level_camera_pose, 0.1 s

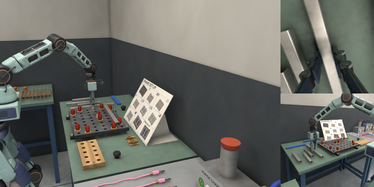R -361 626 1774, 0 100 0, 35 0 -94, 25. Base. Camera 1454, 0 29 96, 100 1 0
R410657693500600500535500406025 B500500500

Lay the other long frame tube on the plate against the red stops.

R410654693500600500535500406000
